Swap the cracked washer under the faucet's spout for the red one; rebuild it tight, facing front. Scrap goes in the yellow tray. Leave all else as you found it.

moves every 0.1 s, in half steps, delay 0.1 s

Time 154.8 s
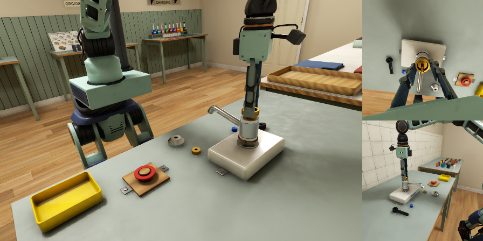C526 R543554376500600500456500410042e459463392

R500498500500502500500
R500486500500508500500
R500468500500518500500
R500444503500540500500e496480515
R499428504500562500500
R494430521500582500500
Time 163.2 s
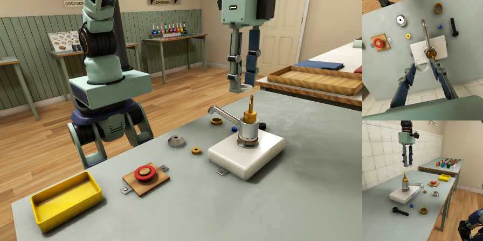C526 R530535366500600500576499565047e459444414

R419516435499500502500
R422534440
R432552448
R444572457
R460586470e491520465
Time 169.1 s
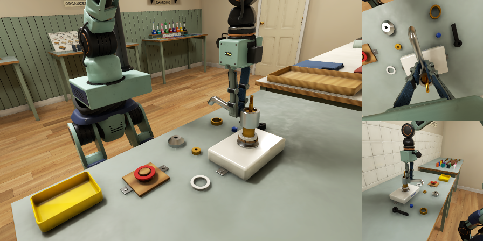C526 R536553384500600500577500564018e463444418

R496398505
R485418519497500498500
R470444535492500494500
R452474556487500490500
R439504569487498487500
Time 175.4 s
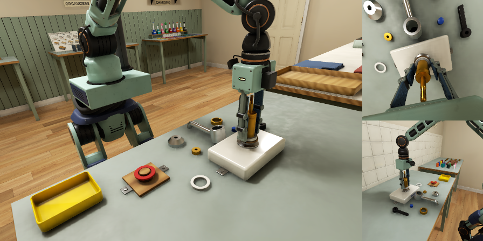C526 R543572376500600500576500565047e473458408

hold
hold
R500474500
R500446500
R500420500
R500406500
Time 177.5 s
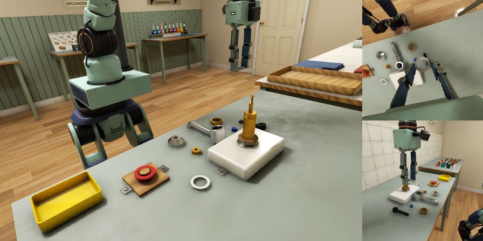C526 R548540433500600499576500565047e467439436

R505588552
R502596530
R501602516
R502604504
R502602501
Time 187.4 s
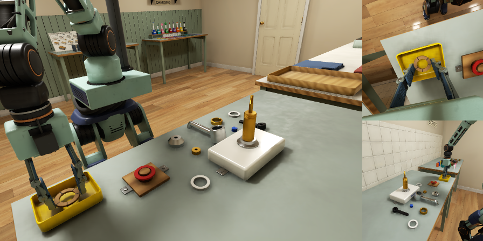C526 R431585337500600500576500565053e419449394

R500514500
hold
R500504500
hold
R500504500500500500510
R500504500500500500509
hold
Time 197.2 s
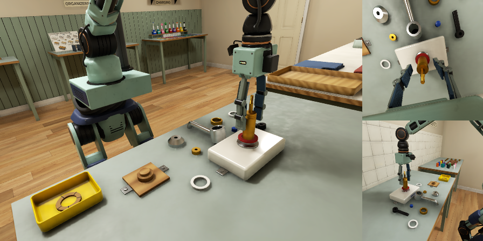C526 R543557376500600500576500565068e469452411

R500396507502500501494
R502414530
R506438558
R508468584500500500500
R509490603
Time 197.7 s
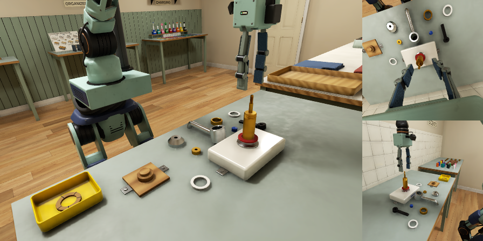C526 R544537387500600500576500565062e465444420

R510500609
R513500608
R511500607
R510502606
R510512606
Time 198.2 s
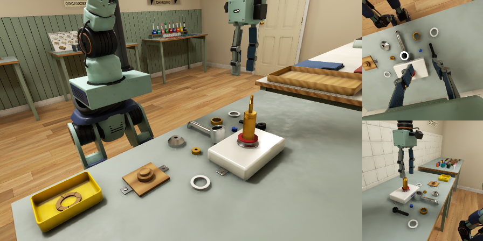C526 R546537417500600500576500565062e464439432

R510524601
R509544593
R508564579
R506584558
R504598538
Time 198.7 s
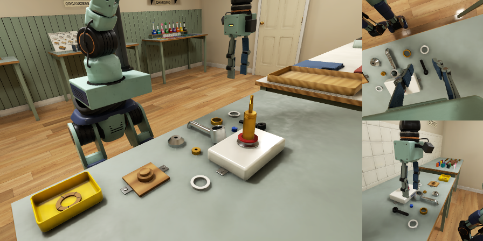C526 R549551441500600499576501565062e471441438

R504602518e543532487
R501600506
R500580500
R500554500
R500528500
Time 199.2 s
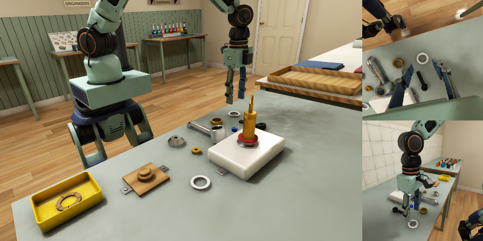C526 R549575443500600500576500565062e481449435

hold
hold
hold
R499516502
R499534502
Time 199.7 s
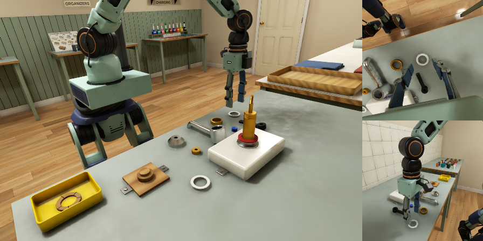C526 R549577443500600500576500565062e482450435

R500542500
R501538498
R498530499
R500524500
R500514500
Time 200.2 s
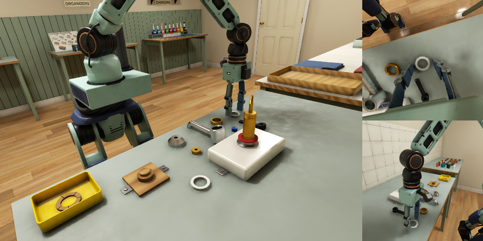C526 R549587443500600500576500565062e486455435

hold
hold
R500500500500500500477
R500500500
hold
hold
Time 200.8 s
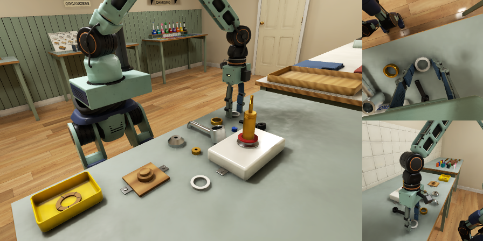C526 R549587443500600500576500565048e487455435

hold
hold
hold
R500500500500500500490
hold
hold
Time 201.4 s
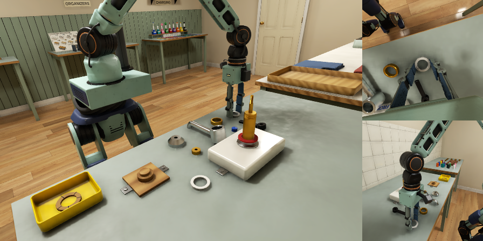C526 R549587443500600500576500565047e487455435

hold
hold
R500474500
R500446500
R499420502
R500408500
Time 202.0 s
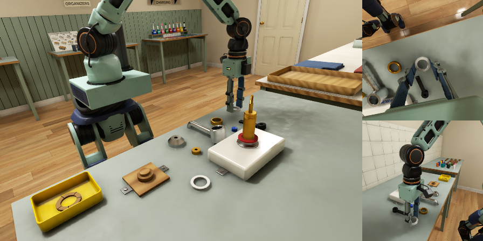C526 R549576444500600500576500565047e481450436

R500400497
R498400496
R498400486
R496402472
R495414454e464482488
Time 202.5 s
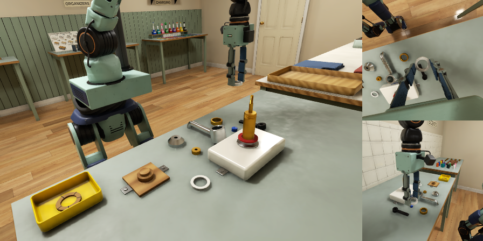C526 R548549440500600500576500565047e469440438

R496426436e472488481
R494444420
R492458408
R492478403
R491492400
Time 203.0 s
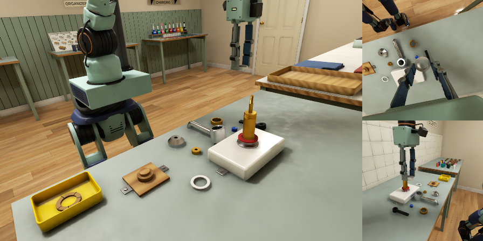C526 R547534418500600500576500565047e463438431

R489498396
R490500394
R492500398
R491502397
R490508401
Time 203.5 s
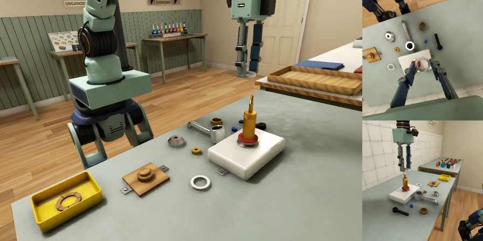C526 R544534390500600501576500565047e464443421

R491518413
R494546442
R498570473
R500568490
R501550498
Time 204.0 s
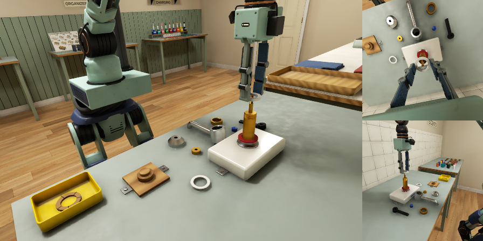C526 R543547376500600501576500565047e468450413

R499526502
R499508502
hold
hold
R502510501
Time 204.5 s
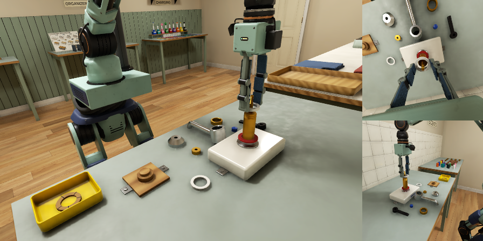C526 R542550376500600500576500565047e468450412

R503520500
R503526500
R501530498
R500544500
R500556500e508518483
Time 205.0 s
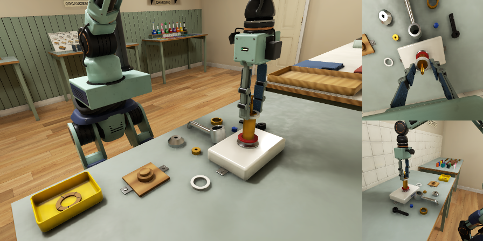C526 R543558376500600500576500565047e470453411

R502560501
R500554500
R500542500
R500530500
R500514500
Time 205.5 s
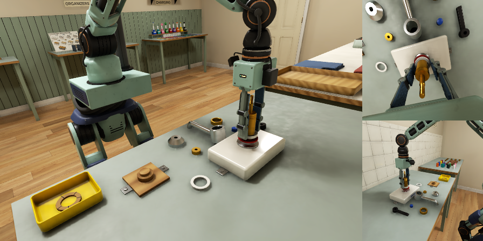C526 R543572376500600500576500565047e473458407

hold
hold
R500500500500500500515
hold
hold
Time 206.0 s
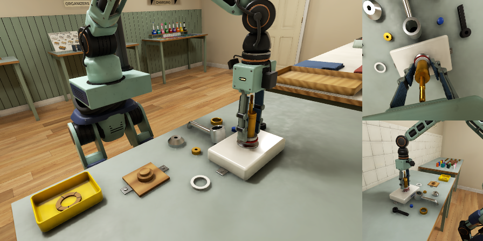C526 R543572376500600500576500565060e473458407

R500500500
hold
hold
R500472500
R500442500
R499414502
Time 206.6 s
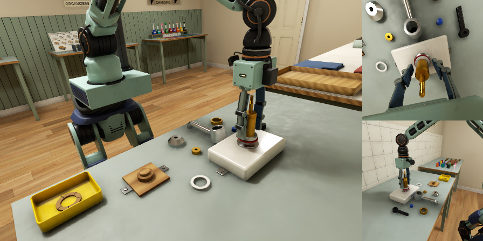C526 R543566376500600500576500565062e472455409

R499400502
R499390502
R493398510498500499472
R473420532494500495500
R450454555490500493500
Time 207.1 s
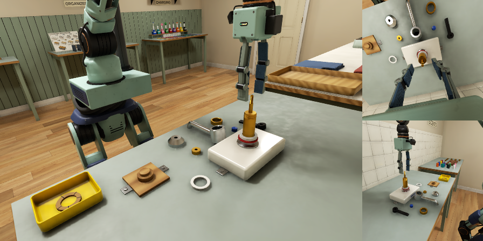C526 R540539379502600498576500565051e463443418

R438484571487500490500
R433508577486500489500
R433532577487500490500
R439554569490500490500
R453578552493500492500
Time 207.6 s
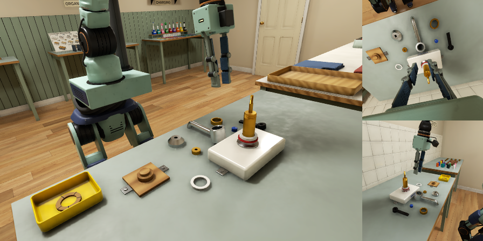C526 R523544399513598485576500565034e444429438

R466594537494500495500
R480604523
R493600510
R498584503
R499560502e540522478
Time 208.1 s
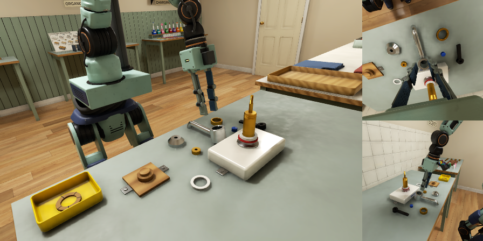C526 R518570405515597482576500565034e454433434

R499528502e519512489
Re505504496
hold
hold
R501518498
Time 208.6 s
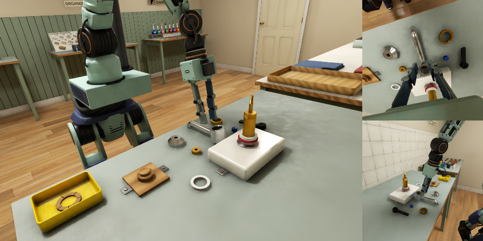C526 R518573405515597482576500565034e456434433

R501534498
R501540498
R498538499
R499532502
R502524501
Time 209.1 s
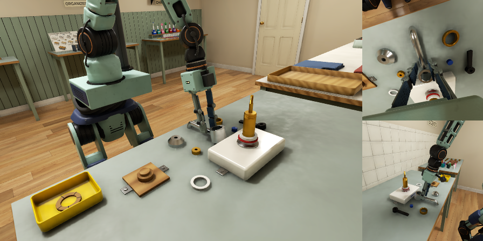C526 R518583405515597482576500565034e464439431

R500514500
hold
hold
R500498500498498499466
hold
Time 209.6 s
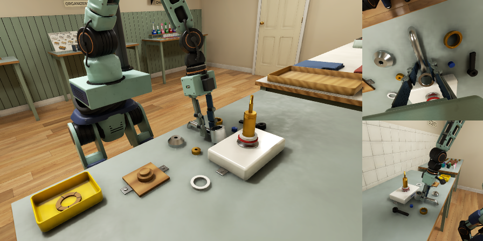C526 R518585404516597482576500566033e466439432

R500500500500500500500
hold
hold
hold
hold
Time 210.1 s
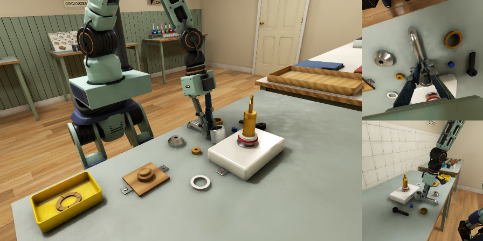C526 R518584405516597482576500566018e466439432

hold
R500476500
R500448500
R500420500
R500402500
R500396500
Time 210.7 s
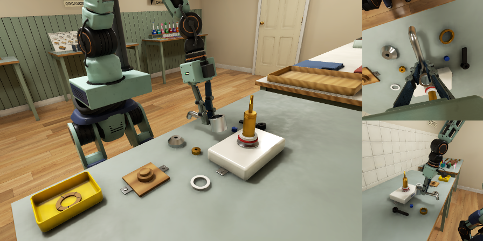C526 R518568404516597482576500565018e453433434

R500396500
R503396500
R506396495502500501500
R517402481506500505500
R532412464508500509500
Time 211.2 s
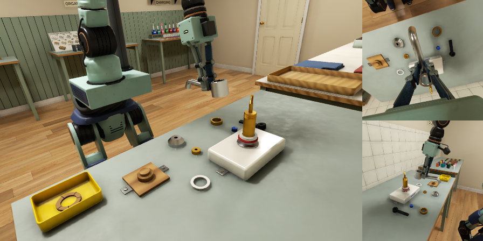C526 R519540403514598484576500565018e439427443

R546436447511500511500
R558456434515500514500
R562486429516500515500e576550407
R557512433515500514500e577560410
R537546455508502509500e556550437
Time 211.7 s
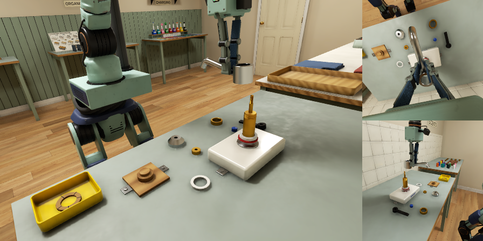C526 R534532386500600498576501565018e456438423

R519568482
R508564496498500499500
R501548498
R498526499
hold
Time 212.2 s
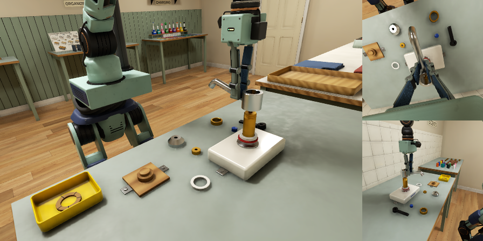C526 R536547383499600499576501565018e462444417

hold
hold
R500506503
R499514504
R499516502
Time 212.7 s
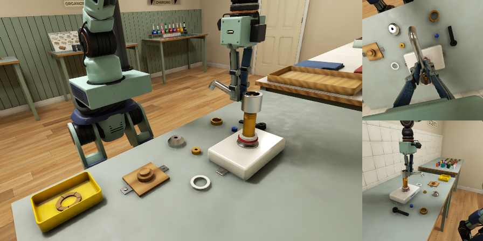C526 R536548384499600499576501565018e462444417

R500514500
R500510500
hold
hold
hold
R500520500
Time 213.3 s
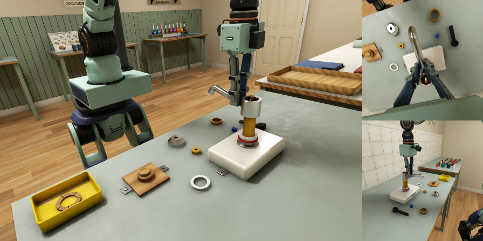C526 R536551384499600499576501565018e463444416

R500544500
R500556500
R500554500
R500544500
R500532500
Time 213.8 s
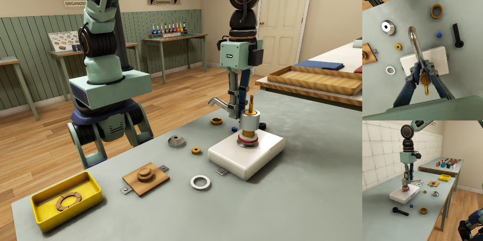C526 R536563384499600499576501565018e467449413

R500516500
hold
hold
R500502500500500500516
hold
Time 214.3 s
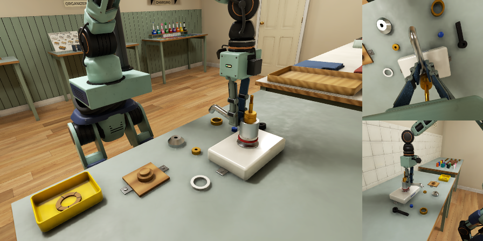C526 R536566384499600499576501565018e467449413

hold
hold
hold
hold
R500476500
R500450500
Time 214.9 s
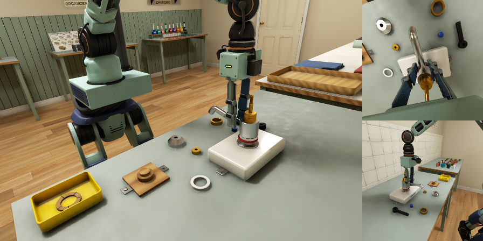C526 R536566384499600499576501565034e467449414

R497426500
R494418495502500501528
R483428477
R466454459
R451480439
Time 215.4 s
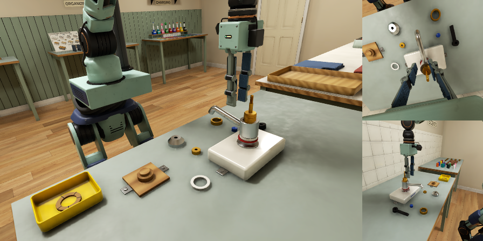C526 R533547381499600499576501565048e460443416

R440496427
R437506424
R437512424501500498500
R442526431
R446542433e479518461
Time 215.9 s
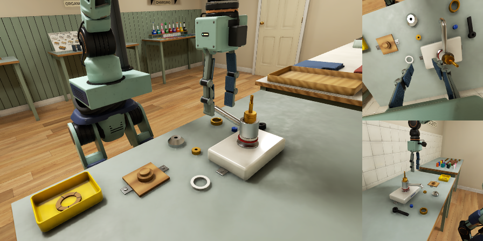C526 R517547361500600500576500565062e452443410

R455562443
R464576455
R478586470
R487584485
R494570495
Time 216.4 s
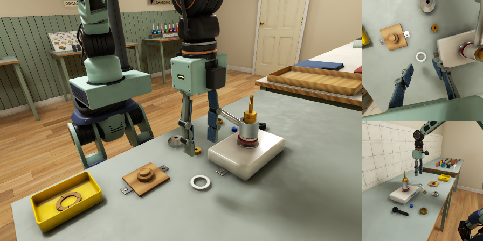C526 R507567348500600501576500565062e452452399

R500546497
R500524500
R500508500
hold
hold
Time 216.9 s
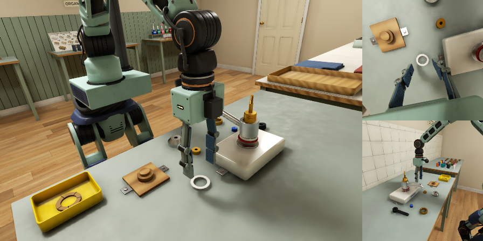C526 R507576348500600500576500565062e454455397

R500516500
R500534500
R501540498
R500538500
R502532501
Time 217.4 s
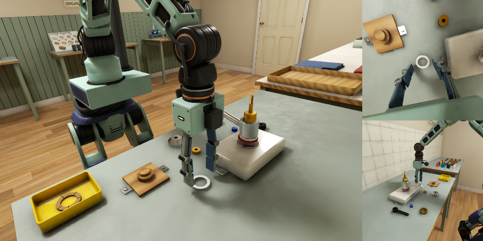C526 R507584348500600500576500565062e456458394

R502524501
R500514500
R498504499
hold
R500500500500502500477
R500500500
